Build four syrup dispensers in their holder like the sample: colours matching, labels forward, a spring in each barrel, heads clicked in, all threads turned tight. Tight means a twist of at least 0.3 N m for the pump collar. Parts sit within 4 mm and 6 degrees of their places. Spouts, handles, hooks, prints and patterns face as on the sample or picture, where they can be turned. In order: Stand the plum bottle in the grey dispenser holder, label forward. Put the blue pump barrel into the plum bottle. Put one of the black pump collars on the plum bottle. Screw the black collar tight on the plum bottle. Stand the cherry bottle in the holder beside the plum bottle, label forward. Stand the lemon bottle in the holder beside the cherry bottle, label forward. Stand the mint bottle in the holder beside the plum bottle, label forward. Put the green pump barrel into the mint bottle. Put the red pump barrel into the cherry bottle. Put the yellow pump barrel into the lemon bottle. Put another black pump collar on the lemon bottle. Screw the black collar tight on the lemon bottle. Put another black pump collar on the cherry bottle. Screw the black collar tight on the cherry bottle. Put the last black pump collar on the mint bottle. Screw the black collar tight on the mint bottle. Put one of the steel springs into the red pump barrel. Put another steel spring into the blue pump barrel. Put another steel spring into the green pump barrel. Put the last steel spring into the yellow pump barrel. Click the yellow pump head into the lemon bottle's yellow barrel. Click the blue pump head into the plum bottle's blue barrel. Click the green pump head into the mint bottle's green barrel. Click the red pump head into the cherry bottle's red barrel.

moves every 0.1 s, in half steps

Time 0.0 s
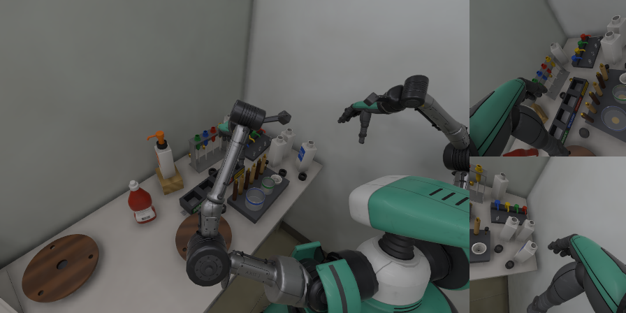C544 R608611402500600501477499597096t515488623i521606624m504606625r487607622l472604602e685607370 L507619377501600500522500403096t515512623i521394624m504394625r487393622l472396602e491632301

hold
R502492498 L502492498
R501478494e496490503 L501478496502500500500e498494511
R500462492502500500500e495476503 L503462493e499482515
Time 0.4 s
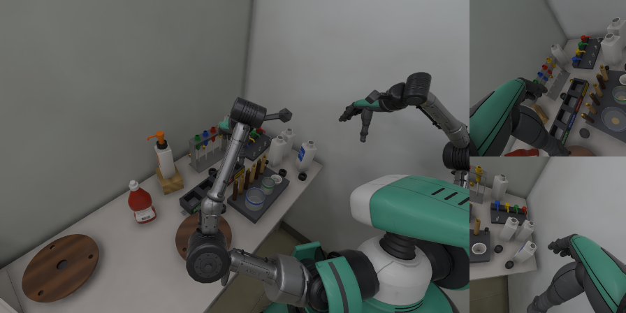C544 R608607402500600501477499597096t515488623i521606624m504606625r487607622l472604602e685607370 L507616376501600501522500403096t515512623i521394624m504394625r487393622l472396602e491632302

R502448491e496462499 L503450493e502466512
R503444493502500500500e495458495 L503444493e505458513
R502444498e494454491 L502444498e506456511
R498452502e496456491 L500452502500500500500e507458507
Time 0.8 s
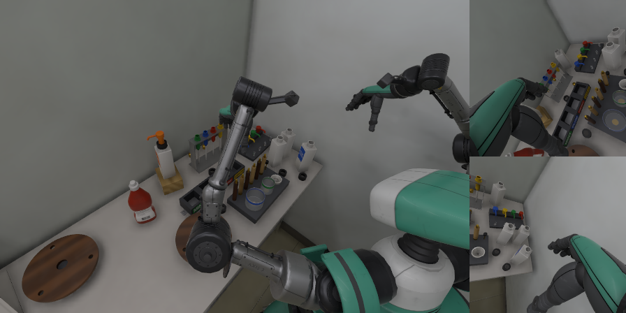C544 R608595401500600502477498597096t515488623i521606624m504606625r487607622l472604602e683597369 L507604375501600501522501403096t515512623i521394624m504394625r487393622l472396602e492623305

R498458502e500458490 L498458502e505462503
R500460502e502460491 L500462502e504462501
R500460500e502458491 L500460502e506460501
R500458502e500458490 L500458502e507460503
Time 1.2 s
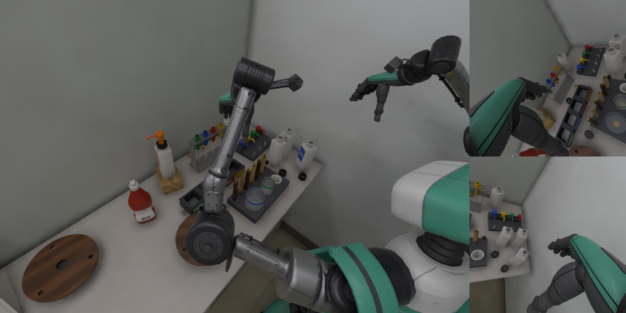C544 R608586401500600502477498597096t515488623i521606624m504606625r487607622l472604602e683588367 L507595375501600501522501403096t515512623i521394624m504394625r487393622l472396602e494615305

R500462502e500460492 L500462502e507464505
R499466504498500500500e500462492 L499464504e507468507
R497470505e501464494 L499470506498500500500e508470509
R499482506e502476498 L499482504e506482509
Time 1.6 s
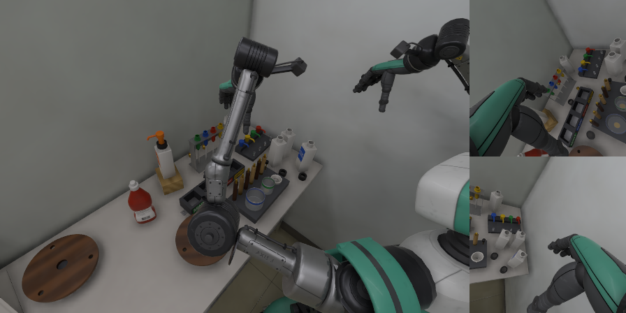C544 R608579402500600501477499597096t515488623i521606624m504606625r487607622l472604602e683580365 L507588376500600500523500403096t515512623i521394624m504394625r487393622l472396602e495608307

R499494504e500492502 L499496504e504500511
hold
R498500502
hold
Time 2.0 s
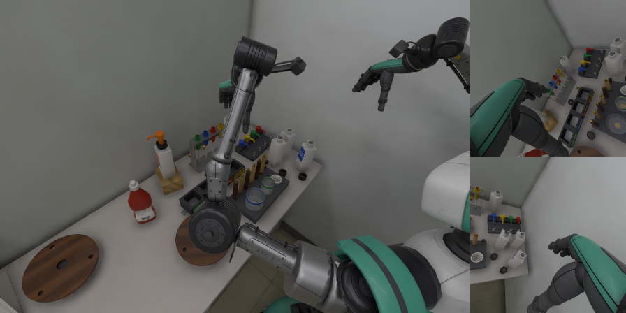C544 R607580403500600501477499597096t515488623i521606624m504606625r487607622l472604602e683579365 L507588377500600500523500403096t515512623i521394624m504394625r487393622l472396602e496608308

R502496498500500500500
B500500501
B503503508
B509507520
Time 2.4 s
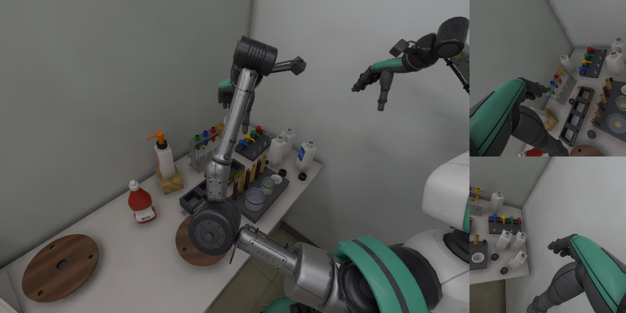C544 R606579403500600501476499597096t515488623i521606624m504606625r487607622l472604602e682579366 L505587375500600500524500403096t515512623i521394624m504394625r487393622l472396602e495608307

L496500501500500498500 B516512534
B521517546
B526521557
B529524566
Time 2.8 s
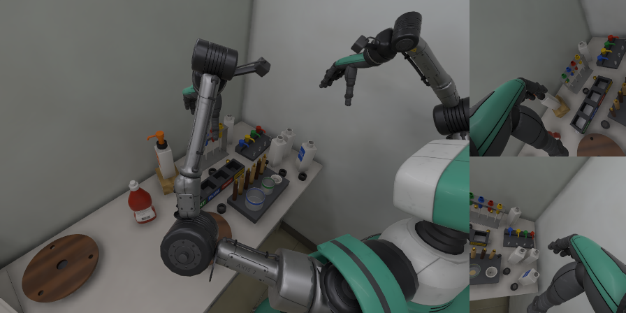C544 R577580407500600501462499593096t515488623i521606624m504606625r487607622l472604602e662579380 L482588365501600500538500407096t515512623i521394624m504394625r487393622l472396602e484608298

B532526572
B533528576
B534528577
L498500498 B533528575
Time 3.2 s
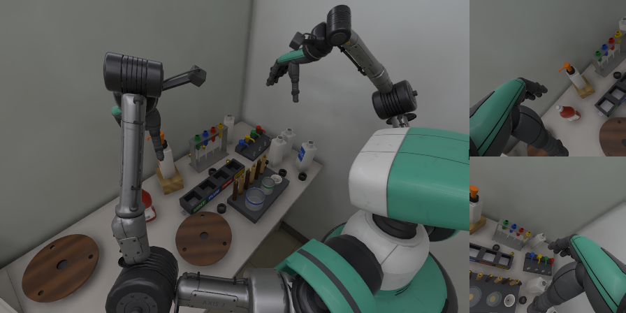C544 R535580405500600501443499582096t515488623i521606624m504606625r487607622l472604602e624579397 L451588343501600500557500418096t515512623i521394624m504394625r487393622l472396602e469608278

B531527571
B528524565
B524520556
B520516545
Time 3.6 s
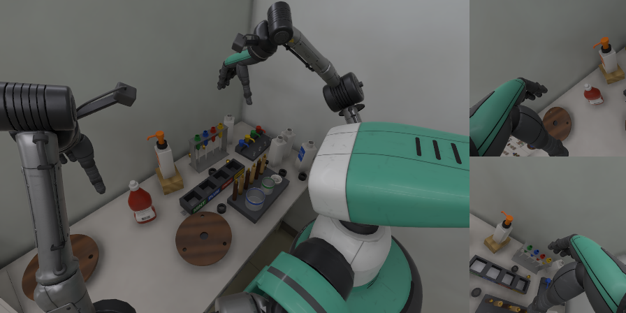C544 R501580395500600501429499570096t515488623i521606624m504606625r487607622l472604602e588579404 L430588320501600500571499430096t515512623i521394624m504394625r487393622l472396602e459608258

B515511533
B509506519
hold
hold
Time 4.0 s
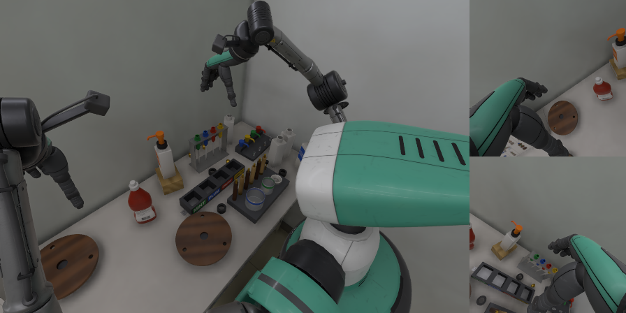C544 R492580392500600501425499567096t515488623i521606624m504606625r487607622l472604602e576579406 L425588313501600500575499433096t515512623i521394624m504394625r487393622l472396602e456608251

hold
hold
hold
hold
